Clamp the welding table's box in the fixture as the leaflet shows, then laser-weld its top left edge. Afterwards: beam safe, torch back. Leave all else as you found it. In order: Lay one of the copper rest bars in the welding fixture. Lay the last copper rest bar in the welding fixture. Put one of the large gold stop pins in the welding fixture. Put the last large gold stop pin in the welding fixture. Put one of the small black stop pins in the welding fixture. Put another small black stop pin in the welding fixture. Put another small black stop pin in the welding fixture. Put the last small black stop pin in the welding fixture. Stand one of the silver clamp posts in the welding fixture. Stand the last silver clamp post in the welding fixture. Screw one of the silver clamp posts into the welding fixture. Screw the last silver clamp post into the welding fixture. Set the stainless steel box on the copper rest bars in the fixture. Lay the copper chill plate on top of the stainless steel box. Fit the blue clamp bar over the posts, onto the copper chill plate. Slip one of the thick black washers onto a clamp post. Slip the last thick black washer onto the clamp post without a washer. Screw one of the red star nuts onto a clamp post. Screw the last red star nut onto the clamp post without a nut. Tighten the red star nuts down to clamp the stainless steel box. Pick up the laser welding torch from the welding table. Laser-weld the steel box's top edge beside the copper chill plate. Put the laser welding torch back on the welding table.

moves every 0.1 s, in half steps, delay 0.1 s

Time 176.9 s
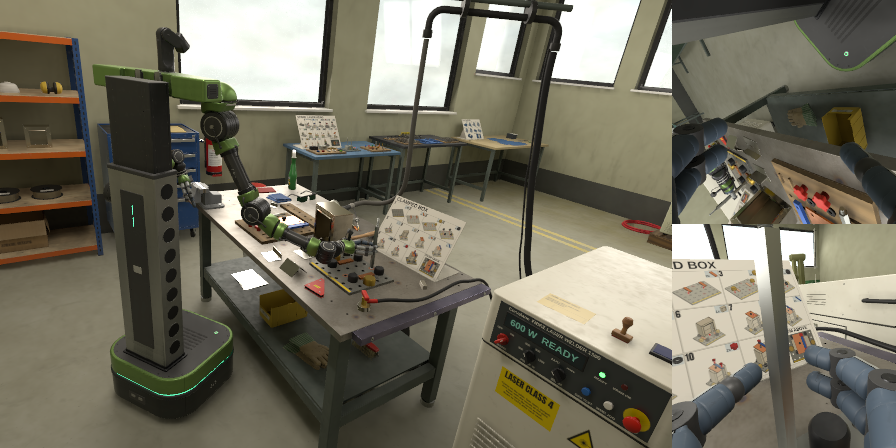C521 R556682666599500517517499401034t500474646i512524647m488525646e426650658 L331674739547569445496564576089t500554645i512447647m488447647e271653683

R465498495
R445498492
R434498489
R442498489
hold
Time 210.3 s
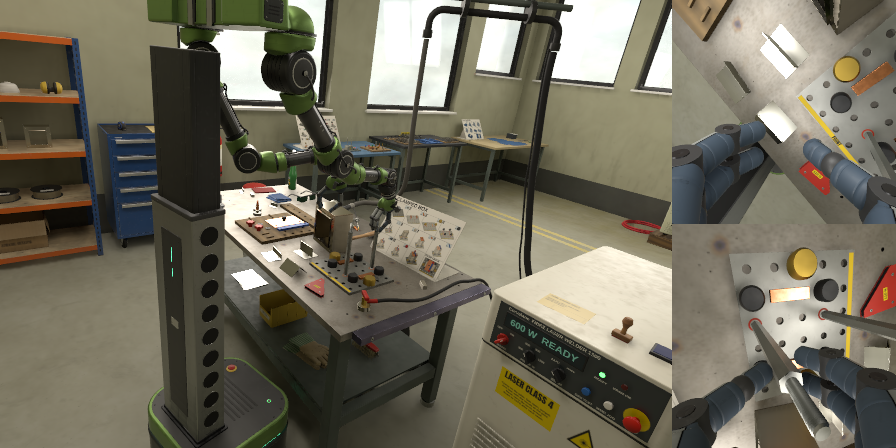C521 R559660667476596483423470444015t500483646i512515647m488516646e503576604 L500641670471596505594529482030t500524646i512477647m488477647e417590643

R498498499500504500500t500505500i500495500m500495500
R498498499501510498500t500500499i500495500m500501500
R496496498501522498500i500494500m500501500
R497498494498560499500t500499499i500494499
R498498492500598500500i500493499
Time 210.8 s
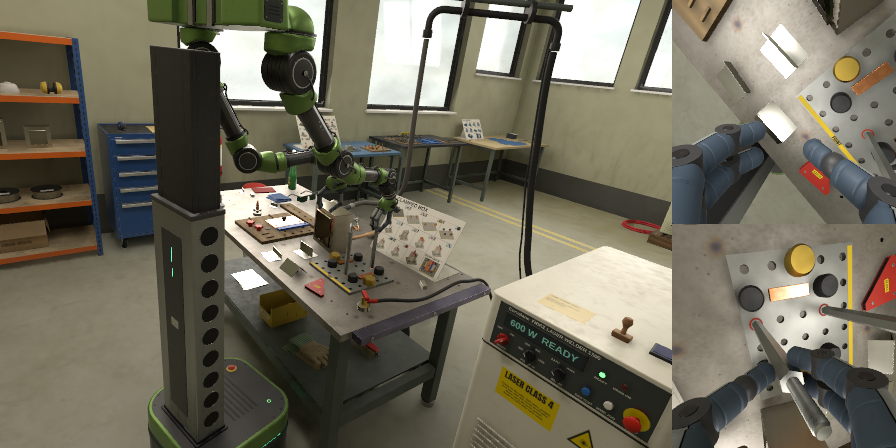C521 R559660667474596487416471454012t500484645i512510647m488515647e503576604 L500641670471596505594529482030t500524646i512477647m488477647e417590643

R499498490499628502500t500507498i500494497m500494498
R498498492500638500500t500519492i500486493m500485494
R498498492498642499500t500529484i500479488m500477489
R497498494498642499500t500530482i500478487m500475487
R494496494498642499500
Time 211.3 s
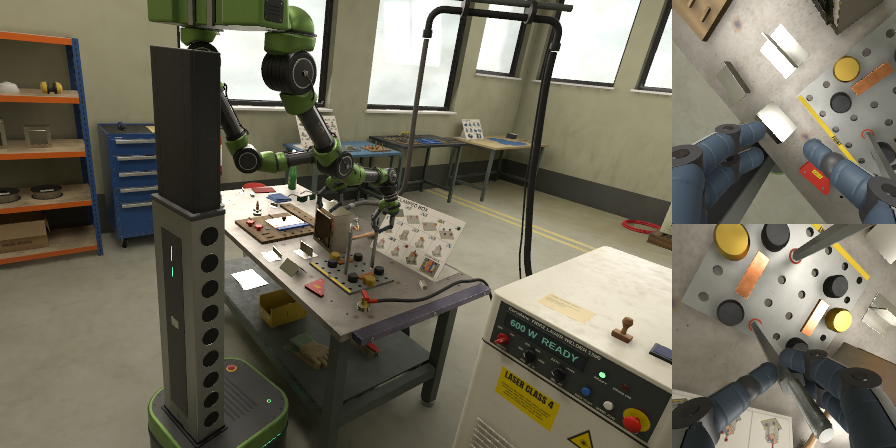C521 R559660666473595514415470543004t500488644i512505645m488513646e503577603 L500641670471596505594529482030t500524646i512477647m488477647e417590643

R492496493498642499500m500475487
R491496495500642500500t500527484
R492496498499642502500
R492496498499642502500
R493494501499642502500
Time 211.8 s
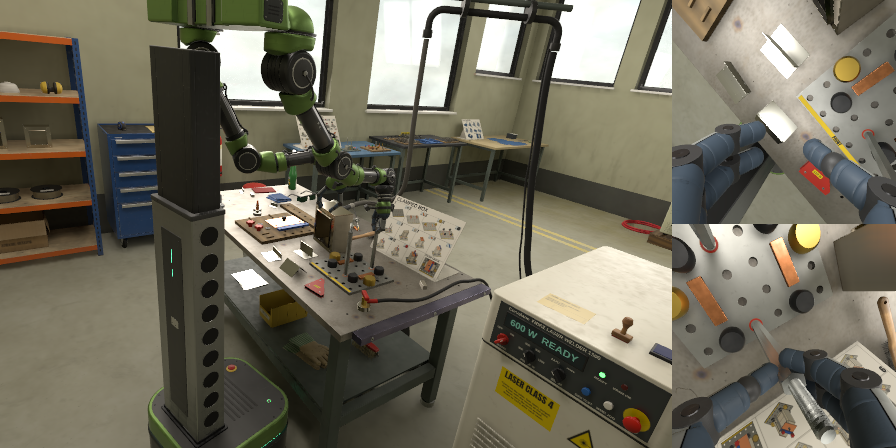C521 R557660666498595530493470595004t500488643i512505645m488513646e502577603 L500641670471596505594529482030t500524646i512477647m488477647e417590643

R493494501499640502500
R495494502501642503500
R495496502502642501500
R496496503502642501500
R496496503502642501500
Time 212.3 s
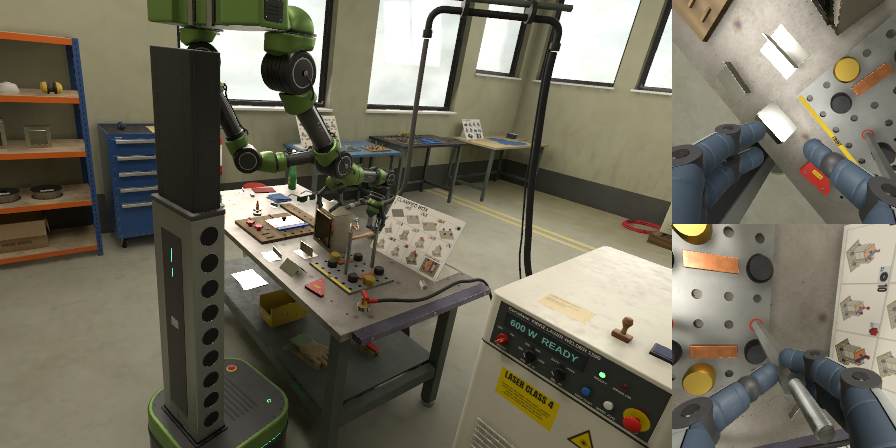C521 R557660667525595517578470555004t500488643i512505645m488513646e502577604 L500641670471596505594529482030t500524646i512477647m488477647e417590643

R499496502502642501500
R499496502502644501500
R502496501502644501500
R502496501502644501500
R503496499502644501500
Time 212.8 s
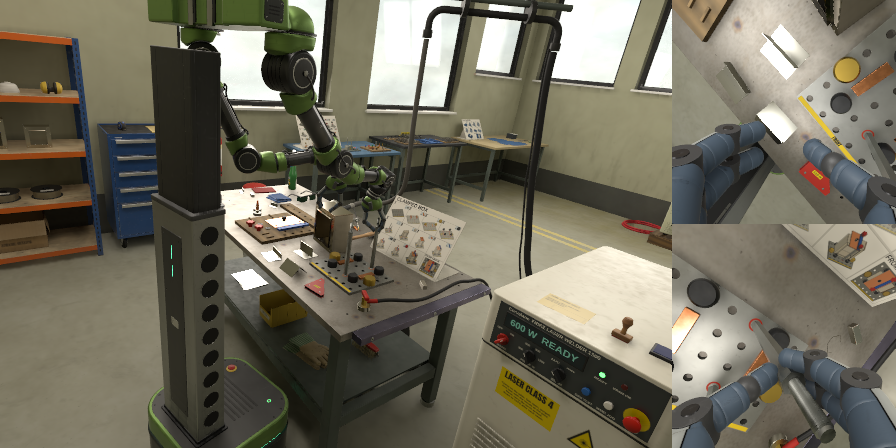C521 R557660668527595487588470462004t500488643i512505645m488512646e503576605 L500641670471596505594529482030t500524646i512477647m488477647e417590643

R503496499502642501500
R504496497503642499500
R502496496503642499500
R503496495501644498500i500480489m500475487
R503496495501644498500
